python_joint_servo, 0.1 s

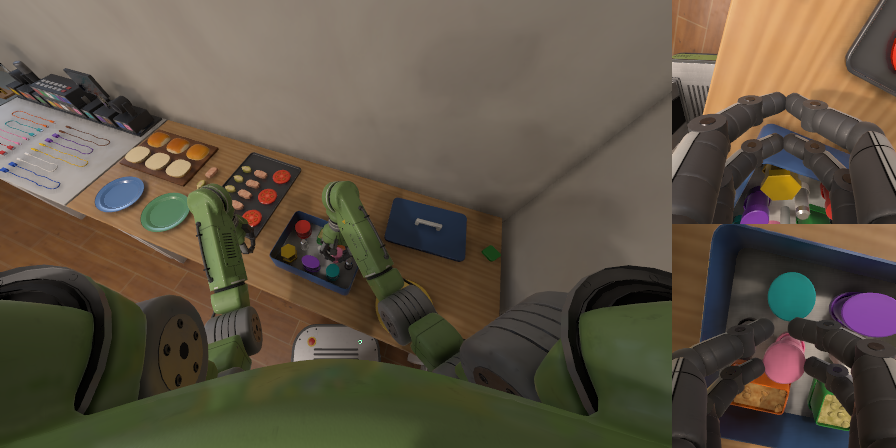R joints -28 -12 51 68 114 165 55, 379 -2 118, -23 4 -97, 15 99 0, 9, tips 18 -14 144, 18 11 143, -18 24 146, -18 -24 146. L joints 18 -24 54 81 122 146 -75, 411 303 123, 0 -1 -100, 100 2 0, 0, tips 18 7 146, 18 -6 146, -18 -7 146, -18 6 146. Torso joints 751. Base. Head 0 60. Camera 99 1 820, 49 0 -87, 0 -100 0
right.servo_j([-0.482, -0.210, 0.897, 1.192, 1.992, 2.873, 0.963])
right.gripper.move(0.009)
right.move_thumb(0.018, -0.014, 0.144)
right.move_index(0.018, 0.011, 0.143)
right.move_middle(-0.018, 0.024, 0.146)
right.move_ring(-0.018, -0.024, 0.146)
left.servo_j([0.312, -0.413, 0.947, 1.415, 2.129, 2.542, -1.311])
left.gripper.move(0.000)
left.move_thumb(0.018, 0.007, 0.146)
left.move_index(0.018, -0.006, 0.146)
left.move_middle(-0.018, -0.007, 0.146)
left.move_ring(-0.018, 0.006, 0.146)
torso.move(0.751)
base.move(0.000, 0.000, 0.000)
head.move(0.001, 1.052)

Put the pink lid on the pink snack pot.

right.servo_j([-0.487, -0.170, 0.858, 1.155, 2.110, 2.743, 1.082])
right.move_thumb(0.018, -0.015, 0.144)
right.move_middle(-0.018, 0.011, 0.143)
right.move_ring(-0.018, -0.012, 0.142)
left.servo_j([0.312, -0.413, 0.949, 1.413, 2.127, 2.545, -1.313])
left.move_thumb(0.018, 0.005, 0.144)
left.move_index(0.018, -0.002, 0.144)
left.move_middle(-0.018, -0.003, 0.144)
left.move_ring(-0.018, 0.003, 0.144)
